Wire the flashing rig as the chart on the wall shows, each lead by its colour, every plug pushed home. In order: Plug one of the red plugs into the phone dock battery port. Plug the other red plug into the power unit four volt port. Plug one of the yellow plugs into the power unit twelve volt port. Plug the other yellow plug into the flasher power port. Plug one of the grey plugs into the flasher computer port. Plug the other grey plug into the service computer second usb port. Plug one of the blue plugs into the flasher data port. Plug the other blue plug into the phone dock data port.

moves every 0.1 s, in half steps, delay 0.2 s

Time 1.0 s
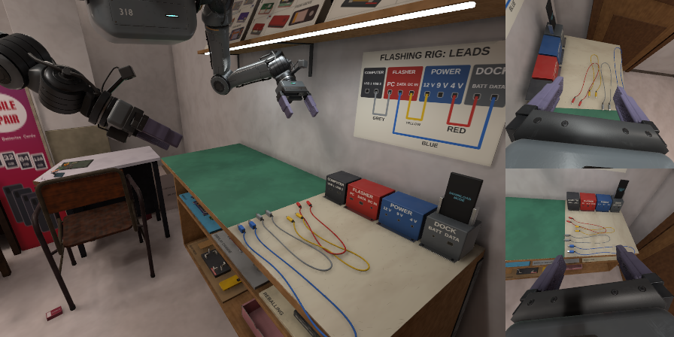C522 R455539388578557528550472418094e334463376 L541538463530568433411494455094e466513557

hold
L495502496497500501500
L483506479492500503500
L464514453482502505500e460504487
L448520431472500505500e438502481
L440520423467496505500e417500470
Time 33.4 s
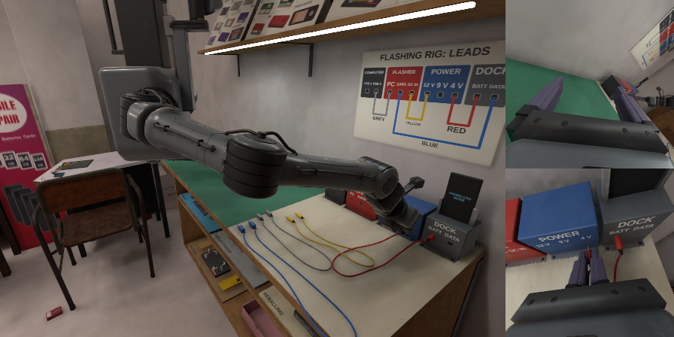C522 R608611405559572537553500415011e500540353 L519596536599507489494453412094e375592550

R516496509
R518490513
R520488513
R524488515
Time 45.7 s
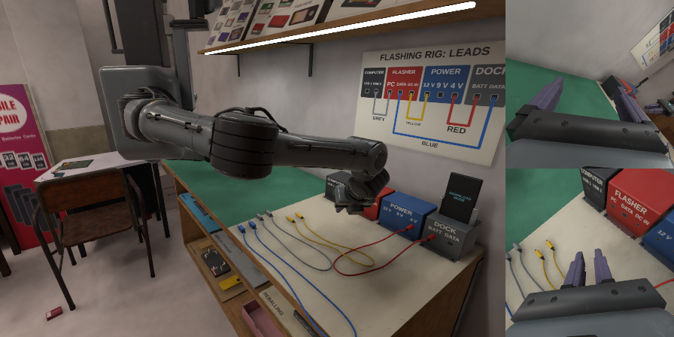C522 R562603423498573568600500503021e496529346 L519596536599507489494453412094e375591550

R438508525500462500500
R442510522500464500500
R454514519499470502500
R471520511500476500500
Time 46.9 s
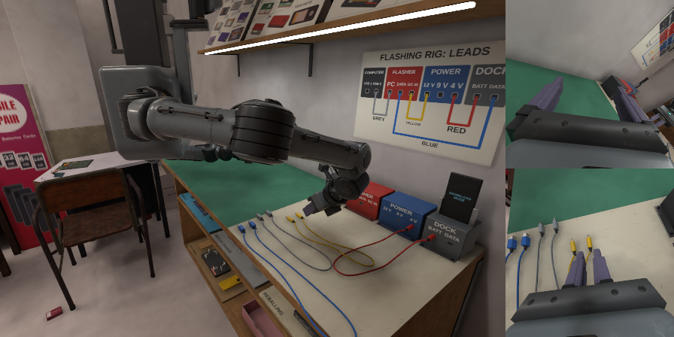C522 R542611431466572560586499550018e503527355 L519596537599507489494453412094e375591550

hold
R500500500
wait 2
R497502507
R490508517
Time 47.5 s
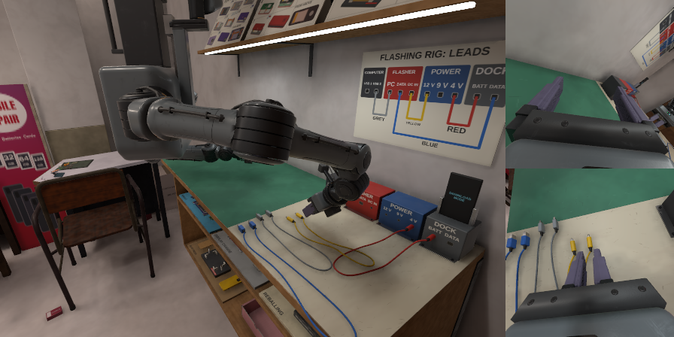C522 R542611431466572560587499550018e504528355 L519596536599507489494453412094e375591550

R482516531500498500500
R478522540
R479528537
R486530527500500500500
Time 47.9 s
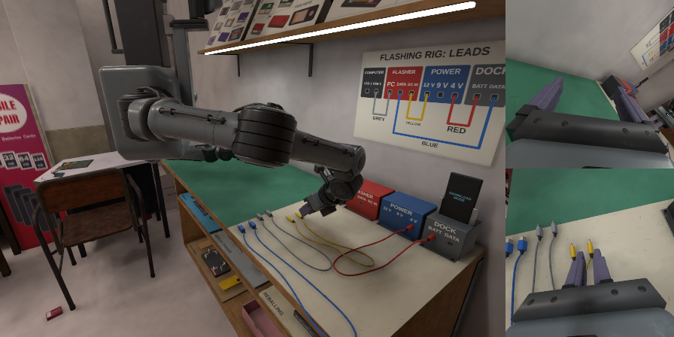C522 R539615437465572559586500551018e504530357 L519596536599507489494453412094e375591550

R492524512
R499514502
R501508498
hold
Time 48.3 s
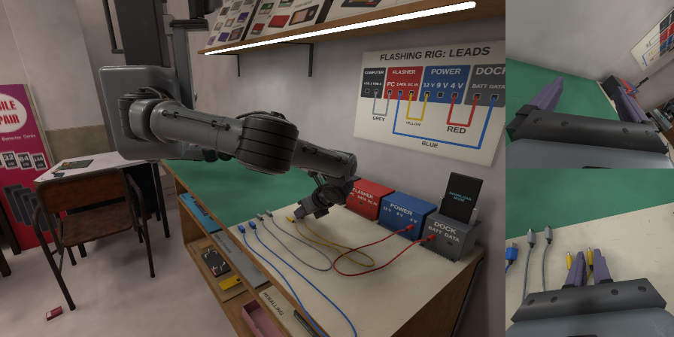C522 R537620441465572559586500551018e505533358 L519596537599507489494453412094e375591550

hold
R500502500500500500482
hold
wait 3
R499502502
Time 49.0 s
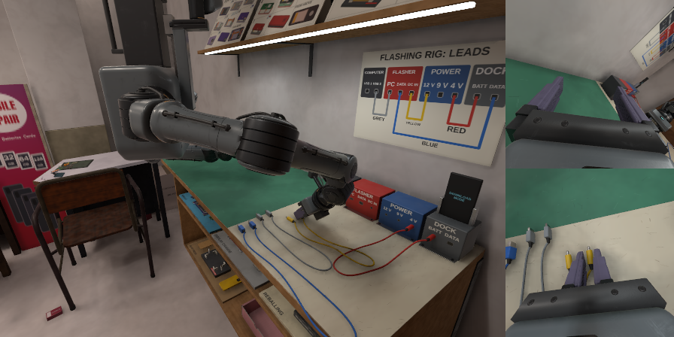C522 R537620441465572560586500551012e505534358 L519596536599507489494453412094e375591550

hold
hold
R499490502
R499476502500502500500
R502456501500512500500
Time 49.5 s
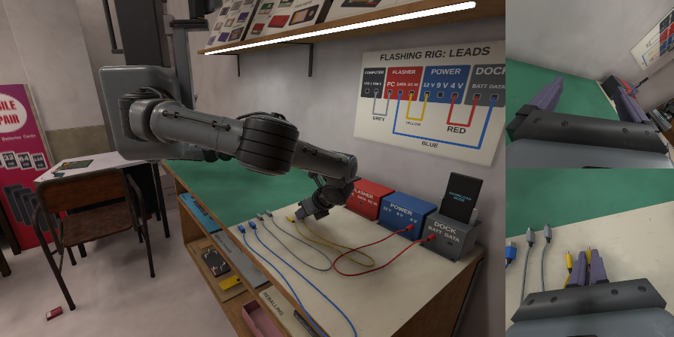C522 R537620441465572559586500551011e505533358 L520596536599507489494453412094e375591550

R506444501500522500500e476480461
R515448496500530500500
R525460494500536500500
R535474489502536501500
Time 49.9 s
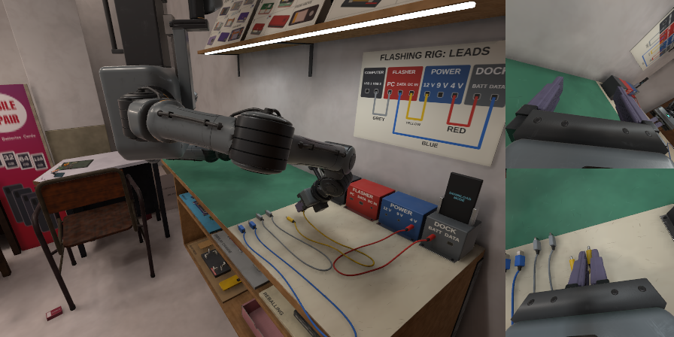C522 R538610441473573563592500540011e500530351 L519596536599507489494453412094e375591550

R544484485502536501500
R549492483500538500500
R552496482500538500500
R553498480500536500500
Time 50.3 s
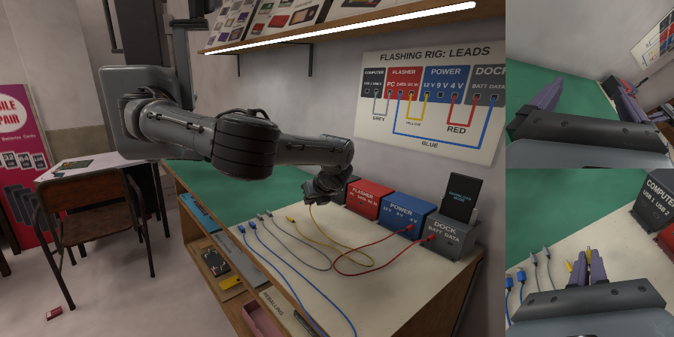C522 R546605438491572569599500513011e494531345 L519596536599507489494453412094e375591550

R554498478500536500500
R554498478500536500500
R554498478499538497500
R554496478499538497500
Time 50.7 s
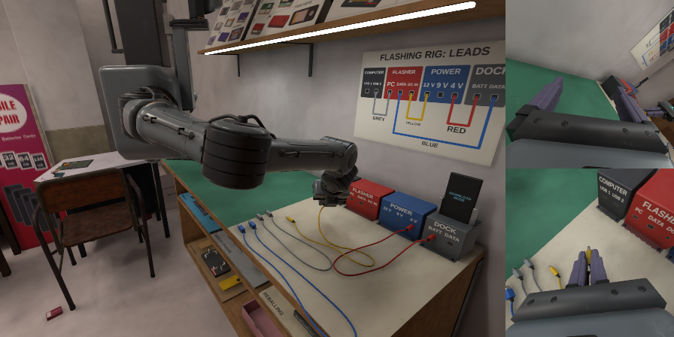C522 R559604433512572568598501482011e492533342 L519596536599507489494453412094e375591549

R552496477500536500500
R554496478500536500500
R554498478500538500500
R552498477500538500500
